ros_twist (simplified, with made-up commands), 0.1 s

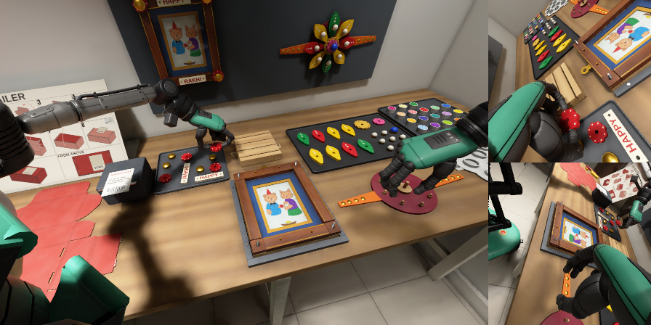R 545 -86 121, 0 0 -100, -40 91 0, 35, tips 15 22 124, 24 72 125, 7 72 125, -10 40 66, -21 39 60. L 535 403 76, 1 1 -100, -63 77 0, 20, tips 16 -22 107, 17 -70 107, 6 -44 65, -10 -41 58, -21 -40 53. Base. Head 30 35. Camera 140 44 482, 62 41 -67, 49 -87 -7

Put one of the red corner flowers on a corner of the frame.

right_twist: {linear: {x: 0.000, y: 0.000, z: 0.000}, angular: {x: 0.00, y: 0.00, z: 0.00}}
right_gripper: {position: 0.035}
right_thumb: {thumb_x: 0.000, thumb_y: 0.000, thumb_z: 0.000}
right_index: {index_x: 0.000, index_y: 0.000, index_z: 0.000}
right_middle: {middle_x: 0.000, middle_y: 0.000, middle_z: 0.000}
right_ring: {ring_x: 0.000, ring_y: 0.000, ring_z: 0.000}
right_little: {little_x: 0.000, little_y: 0.000, little_z: 0.000}
left_twist: {linear: {x: -0.093, y: -0.219, z: 0.004}, angular: {x: 0.02, y: -0.03, z: -1.63}}
left_gripper: {position: 0.006}
left_thumb: {thumb_x: 0.000, thumb_y: 0.000, thumb_z: 0.000}
left_index: {index_x: 0.000, index_y: 0.000, index_z: 0.000}
left_middle: {middle_x: 0.000, middle_y: -0.010, middle_z: -0.005}
left_ring: {ring_x: -0.009, ring_y: -0.007, ring_z: -0.007}
left_little: {little_x: 0.000, little_y: 0.000, little_z: 0.000}
cmd_vel: {linear: {x: 0.000, y: 0.000}, angular: {z: 0.00}}
head: {pan: 0.00, tilt: 0.00}
